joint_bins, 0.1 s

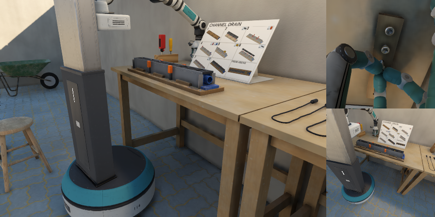R joints 9 79 43 0 58 50, 769 -116 887, 0 0 -100, 51 -86 0, 5, tips 0 -10 133, 94 -30 143, 7 9 133, -7 8 133, -92 -30 144. Torso joints 823. Base. Camera -572 -1151 1100, 64 69 -34, 73 -69 -1

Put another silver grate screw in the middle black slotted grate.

128 124 131 128 129 128 1 128 128 128 127 128 128 128 128 128 128 128 128 128 128 128 128 128 128 128
